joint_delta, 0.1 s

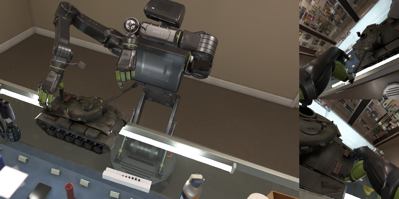R joints -28 123 32 108 -88 51 -136, 503 -327 111, 1 1 -100, 100 -2 1, 68, tips 15 5 124, 21 88 125, 4 88 125, -12 89 122, -27 90 109. L joints 135 2 -91 91 98 -98 87, 390 -64 238, 0 15 -99, -100 -7 -1, 31, tips 15 -15 125, 15 -78 125, 6 -43 74, -10 -40 66, -22 -39 59. Torso joints 399. Camera 1155 218 855, -74 -16 -65, -31 94 13

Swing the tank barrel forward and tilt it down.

R491501496500498497502501t500500500i500501500m500500500r500500500l500501500 L480501488529484515527500t500500499i500500500m500500500r500499501l500500500
